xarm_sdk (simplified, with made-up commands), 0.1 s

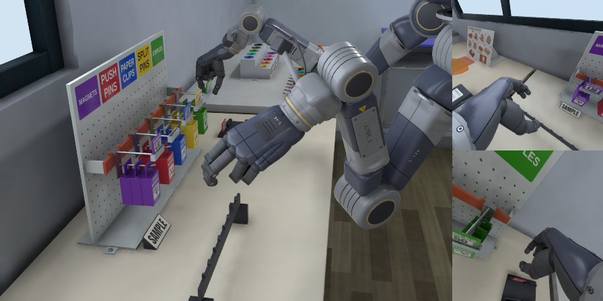R 656 -276 962, 7 -2 -100, 98 -17 7, 9, tips 15 30 124, 15 64 126, 7 43 74, -10 40 66, -21 39 59. L 452 369 1033, 45 -35 -82, -62 -79 0, 59, tips 15 -10 124, 24 -84 125, 6 -84 126, -10 -40 66, -22 -39 59. Base. Camera 283 1089 1388, 22 -89 -40, -97 -22 -3
right.set_servo_cartesian([656.5, -275.7, 961.9, 175.8, 0.3, 80.3])
right.set_gripper_position(81)
right.move_thumb(15.1, 29.5, 124.3)
right.move_index(15.0, 64.0, 125.7)
right.move_middle(6.5, 43.3, 74.5)
right.move_ring(-10.1, 39.8, 65.6)
right.move_little(-21.2, 38.8, 59.4)
left.set_servo_cartesian([452.1, 369.4, 1032.9, -179.9, -34.8, -38.2])
left.set_gripper_position(524)
left.move_thumb(15.3, -9.6, 124.2)
left.move_index(24.0, -83.7, 125.4)
left.move_middle(6.4, -83.7, 125.7)
left.move_ring(-9.6, -39.8, 66.0)
left.move_little(-21.5, -39.1, 59.1)
base.move(0.0, 0.0, 0.0)

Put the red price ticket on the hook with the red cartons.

right.set_servo_cartesian([644.8, -310.3, 927.4, 175.1, 0.1, 80.3])
right.set_gripper_position(75)
right.move_thumb(15.1, 29.4, 124.3)
right.move_index(14.8, 63.7, 125.6)
right.move_middle(6.2, 43.6, 73.8)
right.move_ring(-10.2, 39.9, 65.1)
right.move_little(-20.9, 38.9, 59.1)
left.set_servo_cartesian([452.1, 369.5, 1032.8, -179.8, -34.8, -38.2])
left.set_gripper_position(520)
left.move_thumb(15.4, -9.3, 124.3)
left.move_index(24.0, -83.1, 125.4)
left.move_middle(6.4, -83.9, 125.7)
left.move_ring(-9.6, -39.9, 65.8)
left.move_little(-21.4, -39.1, 59.1)
base.move(0.0, 0.1, 0.0)
